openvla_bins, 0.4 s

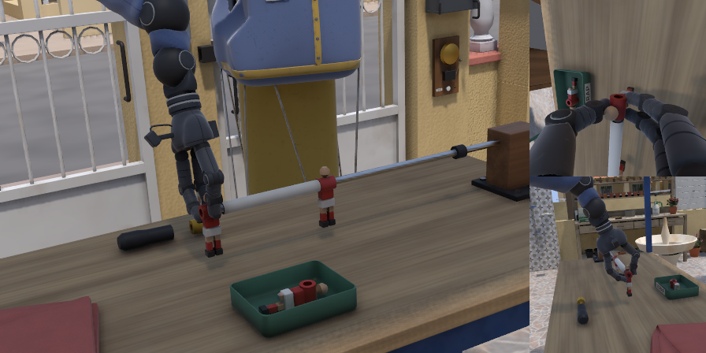R -98 57 1315, 24 97 -4, -39 13 91, 20, tips 0 -22 176, 15 21 178, -15 20 178. Camera 1378, -7 -95 -31

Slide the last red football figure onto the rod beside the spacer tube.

139 126 133 128 128 128 8 128 128 128 128 128 128 128 128 128
